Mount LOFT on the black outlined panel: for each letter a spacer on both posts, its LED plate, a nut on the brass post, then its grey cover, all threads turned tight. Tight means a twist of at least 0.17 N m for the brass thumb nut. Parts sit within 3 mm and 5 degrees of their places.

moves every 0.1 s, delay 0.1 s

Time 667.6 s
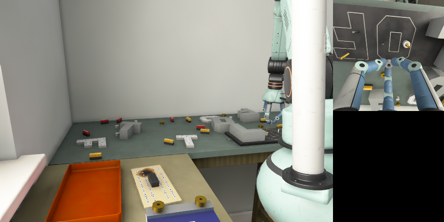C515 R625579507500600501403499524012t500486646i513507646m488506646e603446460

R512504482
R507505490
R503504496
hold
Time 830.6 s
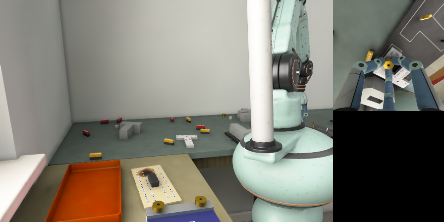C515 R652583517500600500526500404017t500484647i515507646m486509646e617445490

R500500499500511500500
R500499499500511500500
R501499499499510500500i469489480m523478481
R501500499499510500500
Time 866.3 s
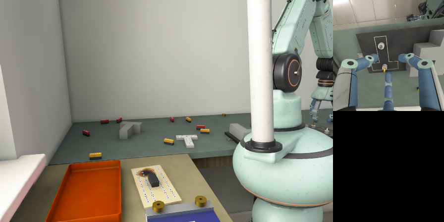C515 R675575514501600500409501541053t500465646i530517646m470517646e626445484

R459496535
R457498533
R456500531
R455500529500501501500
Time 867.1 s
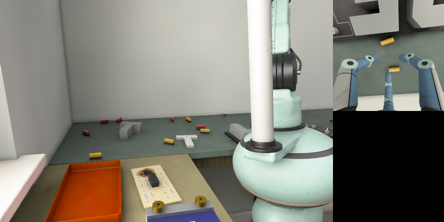C515 R636574539501600499409501542054t500465646i530517646m470518646e604444494

R448500513
R447500508
R448500503
R447500500
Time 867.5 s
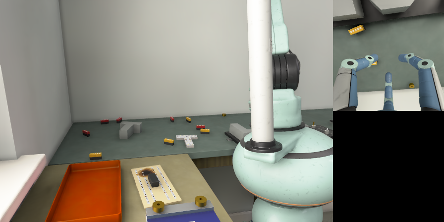C515 R613574543501600500409501542054t500465646i530517646m470518646e592442494

R447500496501501501500
R448499492
R449500487
R449500483
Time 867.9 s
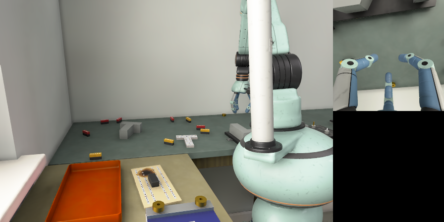C515 R590574540501600501410500543054t500465646i530517646m470518646e582440490

R450500480
R453500478
R454500476
R455500473
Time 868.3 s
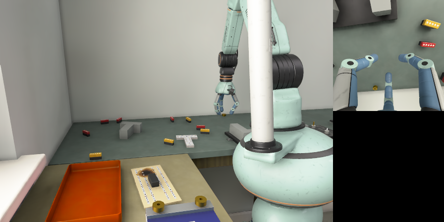C515 R569574531501600501410500543054t500465646i530517646m470518646e573437484

R455500470499501500500
R456500468
R458500467
R460500466
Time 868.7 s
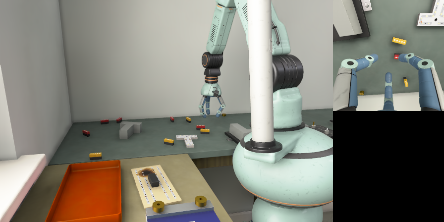C515 R549574517501600501410501543054t500465646i530517646m470518646e565435477

R460502464
R462504464
R464509464
R466515465
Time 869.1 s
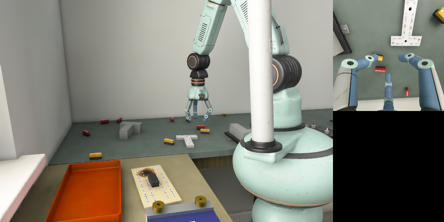C515 R532576502501600501410501543054t500465646i530517646m470518646e558436471

R475521473
R483524482
R491521491
R497515497500500501500
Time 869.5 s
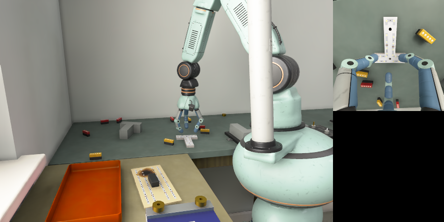C515 R524585493501600500410501543054t500465646i530517646m470518646e548441474

hold
R501502500
hold
hold
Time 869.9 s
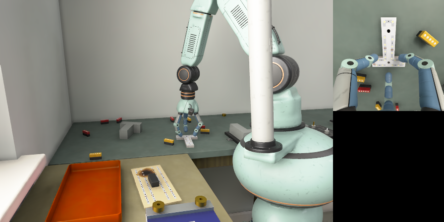C515 R524587493500600501410500543054t500465646i530517646m470518646e547442475

R500507500
R500514500
R500513500
R500508500
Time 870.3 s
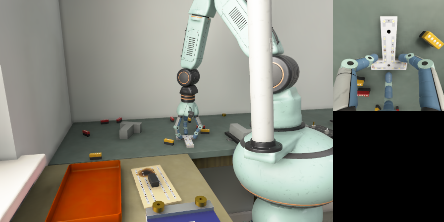C515 R524591493500600500410500543054t500465646i530517646m470518646e544445477

R500504500
hold
Ri501500501m499500501
hold
Rt500505500i496498501m504497501
Rt500502500i499499500m502499500
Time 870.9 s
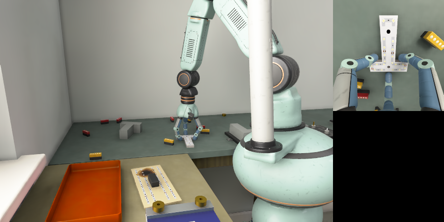C515 R524591493500600501410500543053t500466646i530517646m470517647e544445477

Rt500505499i493496498m507496498
Rt500509498i487493496m513493496
Rt500510497i487493496m513493496
Rt500509498i490495497m510494497
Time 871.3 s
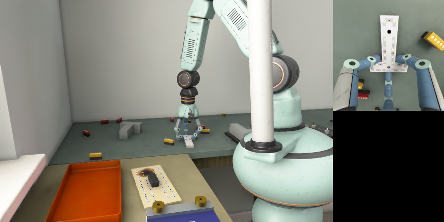C515 R524592493500600500410500543038t500473645i523511644m476514645e543445478

Rt500507498i490497497m511494496
R500500500m511495497
R500498500
R500493500m512494496
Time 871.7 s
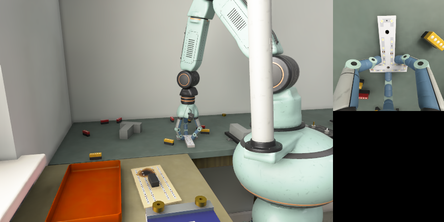C515 R524592493500600501410500543036t500474645i522511644m476514646e544445477

R500487501
R503479503
R507472507
R515468517
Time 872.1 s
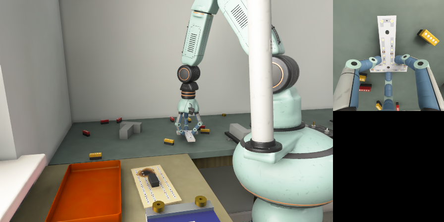C515 R525583495500600501410500543036t500474645i522511644m476514646e550439473

R524469527i490499497
R531477533500499500500
R535486536
R537494537500499499500
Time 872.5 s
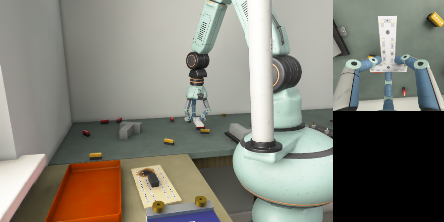C515 R538573508499600500410499543036t500474645i522511645m476514646e562434472

R538498536500499499500
R540500535
R542500534500499499500
R542501532
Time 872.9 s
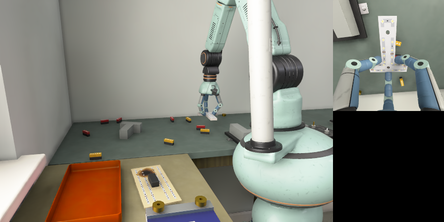C515 R556572523500600499409500541036t500474645i522511645m476514646e569435478

R543501531501499499500
R545501528501498499500
R547501527t500504499i490500497m513494495
R547501524
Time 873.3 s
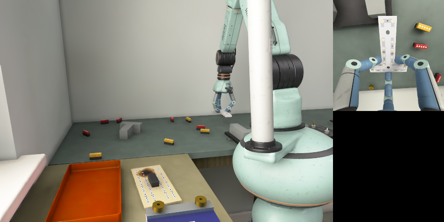C515 R575572535500600500408500539036t500474645i522511645m476514646e576437485

R548500522500499499500
R549501519
R551501516500499499500
R552500513501499499500
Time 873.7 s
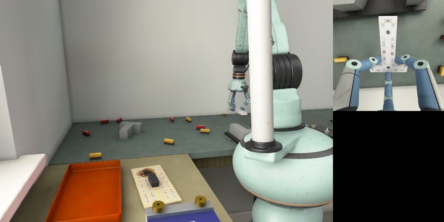C515 R597572543500600500408500538036t500474645i522512645m476514646e585440491

R552500509501499499500
R553500505500499499500
R553501502500499499500
R552500499500499499500
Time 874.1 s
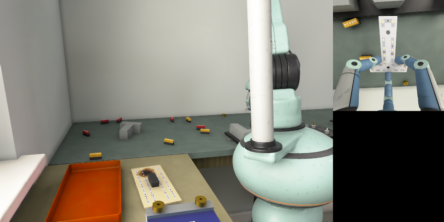C515 R620572545500600500407500537036t500474645i522512645m476514646e596443494

R552500495500499499500
R551500491
R551500488500499500500
R550500485
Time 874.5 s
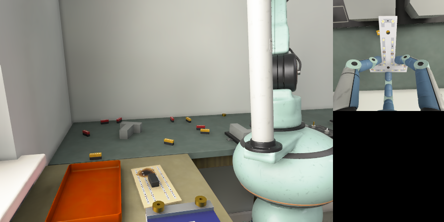C515 R642572542500600500406500535036t500474645i522512645m476514646e607445494

R550500482500499499500
R548500479500498499500
R547501476
R545503474500499499500
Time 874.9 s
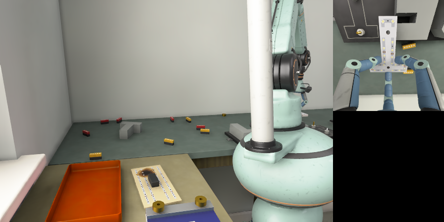C515 R663572532499600500406499533036t500474645i522512645m476514646e619447491

R543505474
R537508477t500503499i490500497m514495495
R528510481
R516511488500499499500
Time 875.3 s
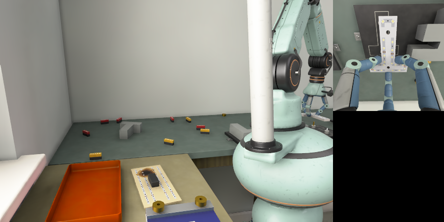C515 R680576521500600500405500533036t500474645i522512645m476514646e629450488

R507510495
R502505498
Ri490501497
R500500500
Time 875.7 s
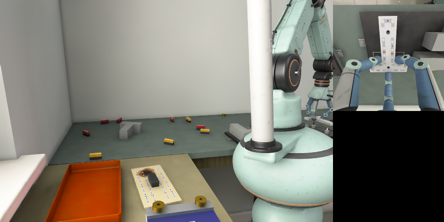C515 R681578520501600500405500532036t500474645i522512645m476514646e631451488

hold
R500501500
R500504499
R500507499501500500500
R500507499
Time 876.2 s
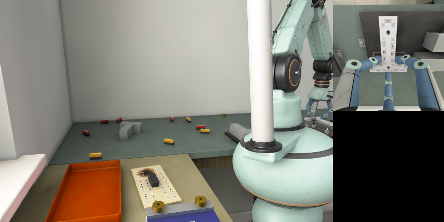C515 R681580520501600501405500532036t500474645i522512645m476514646e632452489

R500506500
R500505500
R500504500
R500504500
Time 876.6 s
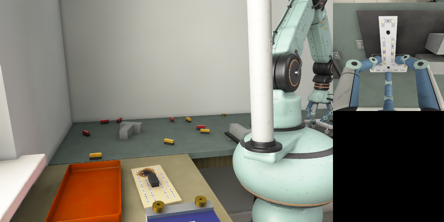C515 R681582520501600501405500532036t500474645i522512645m476514646e633453490

R500506500
R500508500
R500508500
R500506500m514495494
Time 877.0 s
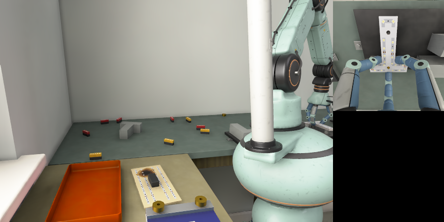C515 R681585520501600501405500532036t500474645i521512645m476514646e634455491

hold
hold
Rt499502500
Ri493500498m511496496
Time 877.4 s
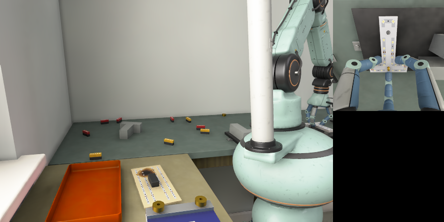C515 R681586520501600501405500532036t500474645i521512645m476514646e634455491

R500499500t500501500i497500500m504499499
R500498500t500499499i501501500m499501500
R500495500t500497500i503502500m497501500
R500493500t500495500i504503500m496502500
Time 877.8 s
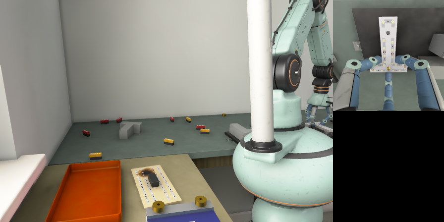C515 R681585520501600501405500532040t500473645i523513645m474516646e634454490

R500491500t500493501i507505501m495503501
R500490500t500494501m497502501
Rt500496501
R500498500i502501501
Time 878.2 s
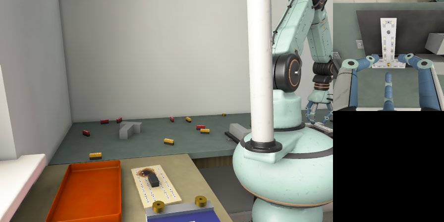C515 R681581520501600501405500532053t500466646i529517646m470518647e632452489

Rt500499500
Rt500499500
R499499501501501500500t500506500i495497500m505497500
R494494504501502500500t500501500i498499500m502499500
R488490507500503501500t500505499i494496498m507496498
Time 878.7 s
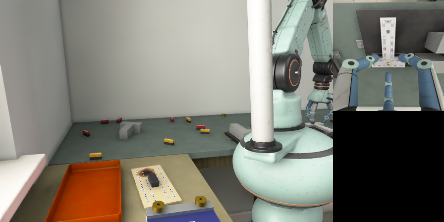C515 R680580521501600502406500534048t500468646i528516647m472516647e631452489

R478490514500506501500t500505500i496497500m504497500
R469492521501509501500t500504500
R462495525502511501500t500504501i497499501m503498501
R458497528502513501500t500501500i499499500m502499500
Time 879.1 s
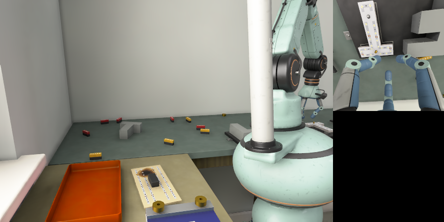C515 R668577529500600503411498545039t500473647i524514647m476513647e623448491

R455498529502513501500t500505499i493496498m507496498
R455499529502513501500t500502499i497499499m503499499
R454500530502513502500t500505499i494497498m506497498
R455500530502513502500t500501500i499500500m501500500
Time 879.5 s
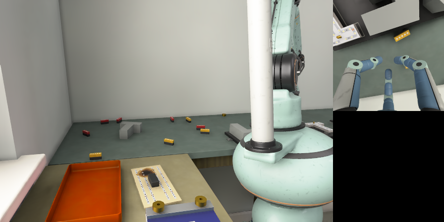C515 R648576543500600506421496562029t500477646i519511645m481511645e612447496

R455500530502513502500t500499501i502501501m498501501
R455500529502513502500
R455500529502514502500
R456500530503514502500
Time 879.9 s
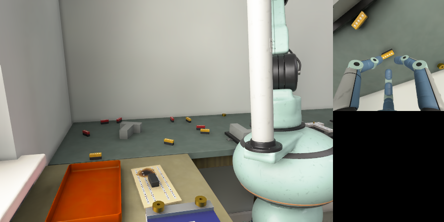C515 R626576557500600509438493578032t500476647i521512646m480512646e601448500

R456500530503513503500
R454500530502513503500
R455500529502513503500
R456502529502513503500
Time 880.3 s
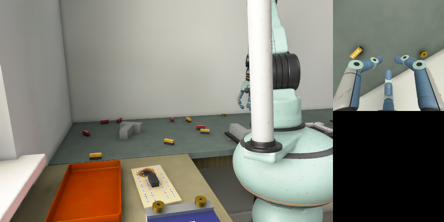C515 R609576569498599512452489587032t500476647i521512646m480512646e592451504

R456505529502513503500
R456508529502512502500
R464513523502510502500
R475516517501508502500
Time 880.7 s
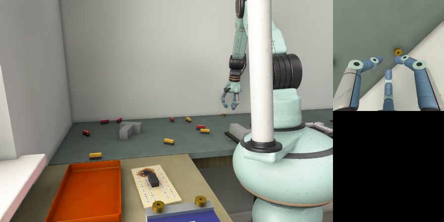C515 R591580581498599515469485594032t500476647i521512646m480512646e584457510

R487516510
R494513504501502501500
R498507501
R500502499
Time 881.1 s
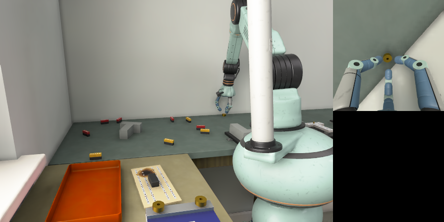C515 R587585584497599516473484595032t500476647i521512646m480512646e583461513

hold
hold
R500508500
R500515500
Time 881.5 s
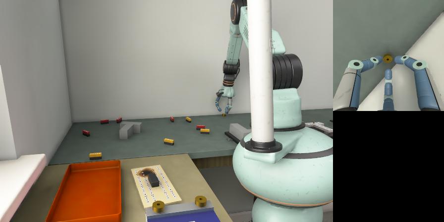C515 R587586584497599516473484595032t500476647i521512646m480512646e583462514

R500514500
R500510500
hold
hold
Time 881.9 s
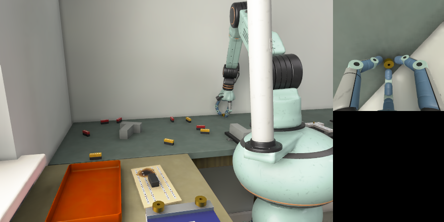C515 R587591584497599516473484595032t500477646i521512646m480512646e583464515

R500501500
hold
Rt500504500i497498500m504498500
R500501499499500500500
R501501496498500499500i496498500
R502501493496500499500t500502500i497498499m503498499
R502501489494500499500t500505498i492495496m508495496
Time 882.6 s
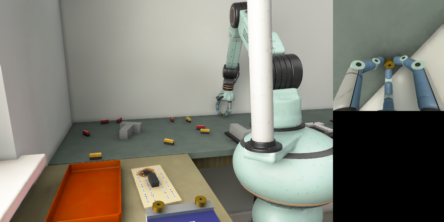C515 R587591582498599513473487595024t500481646i518511646m483510646e583464516

R502500488493500499500t500509496i488493494m512493494
R502500488493500499500t500506497i491495496m509495496
R502500490494500498500t500506497i491496496m509495496
R502500492495500499500
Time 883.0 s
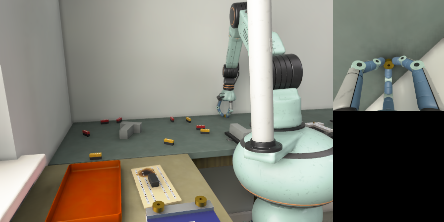C515 R588591576500600502473498596020t500483645i516509645m485509645e583464516

Rm510495495
Rt500506497i490495495
Rt500507497
Ri489495495
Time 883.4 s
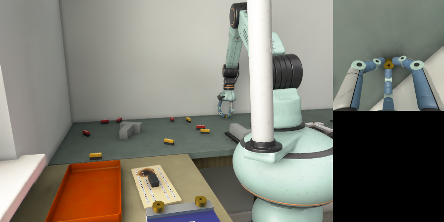C515 R589591575500600500473500596019t500483645i516509645m485508645e583465516

Rt500509496i487493493m513493493
Rt500512494i484491491m516491490
Ri483491491m517491490
R500499500
R500496499t500512494
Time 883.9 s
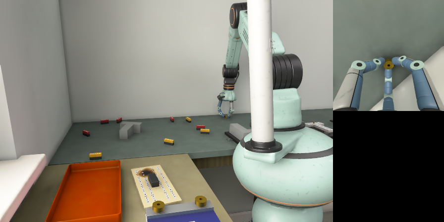C515 R589591575500600500473500596019t500483645i516508645m485508645e583465516

R501488499500499500500
R504480498500498500500
R514475492500494500500
R524474487500488500500
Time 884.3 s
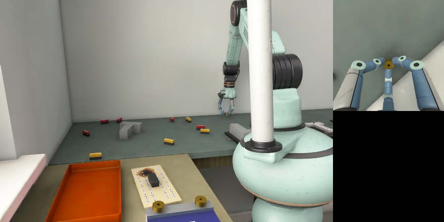C515 R590585574500600500470500596019t500483645i516508645m485508645e584459512

R534479481500483500500
R541486477500480499500
R544492475499479499500
R545496475499478500500
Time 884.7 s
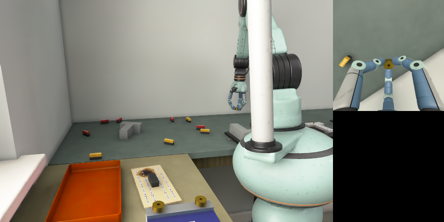C515 R606577566500600501447500585019t500483645i516508645m485508645e592452505

R544499476500478500500
R544500475500478499500
R544500475500478499500
R545500475499478499500
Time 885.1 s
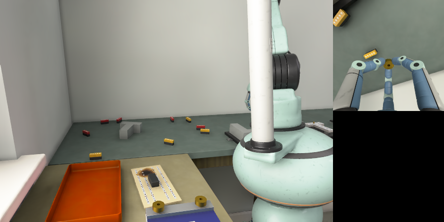C515 R625576555500600501422500563019t500483645i516508645m485508645e601449501

R545500475499478499500
R546500474500477499500
R546500474500477500500
R544500475500478500500i482492490m516491491
